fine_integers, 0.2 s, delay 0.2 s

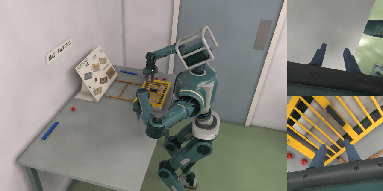R 387 -239 99, 0 -1 -100, 53 85 -1, 45. L 309 226 110, -1 -11 -99, -100 1 1, 44. Base. Camera -23 1451 1171, 21 -79 -57, -96 -27 2
38666,-23950,9938,8683,30146,-103,4538,30896,22582,11049,21553,-21660,1128,4408,0,0,0

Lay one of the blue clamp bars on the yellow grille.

44080,-29752,9992,18340,25374,-31,4838,30901,22594,11051,21555,-21658,1127,4408,1,23,1
